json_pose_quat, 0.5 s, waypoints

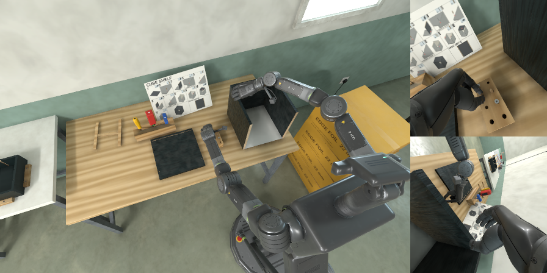R 700 -13 1097, 50 -1 -86, 2 100 0, 44, tips 15 17 125, 21 76 125, 4 76 125, -12 77 122, -28 79 109. L 680 161 822, -2 -25 -97, -100 7 0, 0, tips 15 -37 124, 16 -55 126, 6 -44 68, -10 -41 60, -21 -40 55. Base. Camera 9 461 2033, 48 -18 -86, -37 -93 -2
{"right": {"position": [0.700, -0.013, 1.097], "rotation": [0.260, 0.008, 0.966, -0.002], "gripper": 0.044, "thumb": [0.015, 0.017, 0.125], "index": [0.021, 0.076, 0.125], "middle": [0.004, 0.076, 0.125], "ring": [-0.012, 0.077, 0.122], "little": [-0.028, 0.079, 0.109]}, "left": {"position": [0.680, 0.161, 0.822], "rotation": [0.094, 0.676, -0.726, 0.086], "gripper": 0.000, "thumb": [0.015, -0.037, 0.124], "index": [0.016, -0.055, 0.126], "middle": [0.006, -0.044, 0.068], "ring": [-0.010, -0.041, 0.060], "little": [-0.021, -0.040, 0.055]}, "base": [0.000, 0.000, 0.000]}

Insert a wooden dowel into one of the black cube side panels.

{"left": {"position": [0.679, 0.161, 0.867], "thumb": [0.016, -0.044, 0.122], "index": [0.017, -0.048, 0.124], "middle": [0.006, -0.044, 0.067], "little": [-0.021, -0.041, 0.054]}}
